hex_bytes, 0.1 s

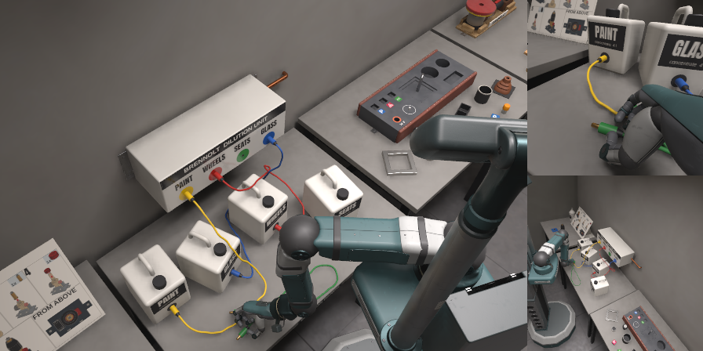R -56 1462 532, -38 82 -43, -74 0 67, 9, tips 17 30 106, 18 64 107, 6 43 74. Base. Camera 1469, 0 79 61, 100 0 0

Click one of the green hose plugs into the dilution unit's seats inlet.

7FF7FF80580B8027F4E4C8017E580F7F682280E8017FE80C800800800
